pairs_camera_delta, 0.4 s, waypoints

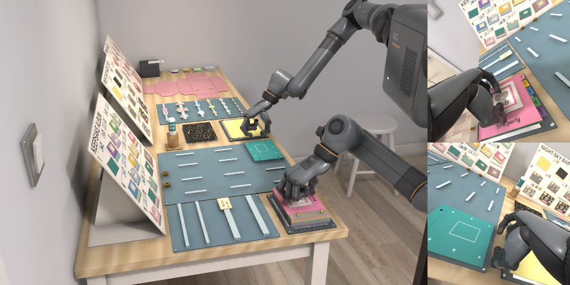R 156 -24 1534, 7 97 23, -100 7 -1, 16, tips 17 24 107, 26 69 109, 6 44 74, -13 40 66. L 225 151 1126, 1 88 48, 94 -17 29, 11, tips 17 -27 108, 26 -65 109, 6 -44 75, -13 -40 67. Base. Camera 649, -3 -91 -42

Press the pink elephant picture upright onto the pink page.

R: position x=+0 y=+0 z=+0 rotation rx=+0.1 ry=+0.0 rz=+0.0 grip=+1 thumb thumb_x=+0 thumb_y=+0 thumb_z=+1 index index_x=+0 index_y=+0 index_z=+0 middle middle_x=+0 middle_y=+0 middle_z=-1 ring ring_x=+0 ring_y=+0 ring_z=+0 | L: position x=-1 y=+9 z=+2 rotation rx=-3.7 ry=+1.5 rz=-1.0 grip=-2 thumb thumb_x=+0 thumb_y=-1 thumb_z=-1 index index_x=+0 index_y=+1 index_z=-1 middle middle_x=+0 middle_y=+0 middle_z=+0 ring ring_x=+0 ring_y=+0 ring_z=+1
